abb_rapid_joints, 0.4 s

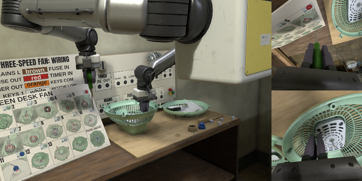R joints 82 25 -111 100 -110 67 -85, 492 -77 123, 11 0 -99, 22 98 2, 6. L joints 99 35 -107 98 96 -78 27, 543 163 294, 0 0 -100, -56 -83 0, 19. Torso joints 431. Base. Camera -314 591 431, 77 -60 -20, -62 -78 -6
T_ROB_R: MoveAbsJ [81.5,24.7,-111.0,100.1,-109.7,66.6,-85.4], vmax, fine, tool0;
T_ROB_R: g_MoveTo 5.8;
T_ROB_L: MoveAbsJ [99.5,35.1,-106.9,97.8,96.2,-77.8,26.8], vmax, fine, tool0;
T_ROB_L: g_MoveTo 19.4;
Set_torso [430.7];
Set_base [0.0,0.0,0.0];

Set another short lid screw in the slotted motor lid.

T_ROB_R: MoveAbsJ [80.4,22.4,-112.0,95.7,-109.9,64.3,-94.8], vmax, fine, tool0;
T_ROB_R: g_MoveTo 6.7;
T_ROB_L: g_MoveTo 11.8;
